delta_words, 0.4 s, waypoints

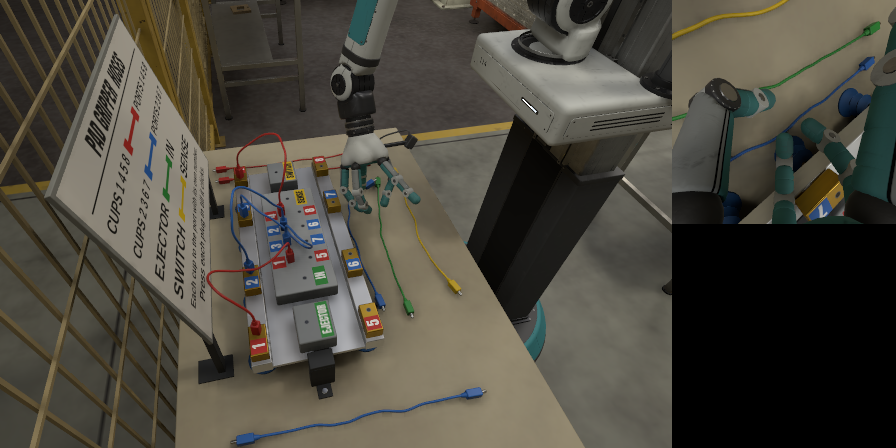R 86 602 630, 19 83 -52, -90 -6 -43, 36, tips 0 -26 146, 112 -36 130, 15 21 146, -15 21 146, -120 -39 121. Base. Camera 668, 1 73 69, 100 -1 0

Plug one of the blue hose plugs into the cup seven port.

R right 35 down 1 away 11 tipnear 1 cw 5 open 1t500500500i502499498m500500500r500500500l500500498
